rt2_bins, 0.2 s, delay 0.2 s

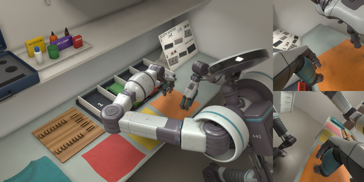R 428 -147 45, -1 0 -100, -4 100 0, 27, tips 21 34 153, 30 81 155, 6 82 155. L 610 -159 47, 0 -1 -100, -3 100 -1, 26, tips 22 -34 154, 29 -81 154, 6 -81 154. Base. Camera -143 965 1131, 53 -57 -63, -72 -69 2

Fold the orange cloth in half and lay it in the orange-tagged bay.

0 128 130 128 128 128 128 198 128 128 128 128 128 128 128 128 128 128 128 128 128 128 128 198 128 128 128 128 128 128 128 128 128 128 128 128
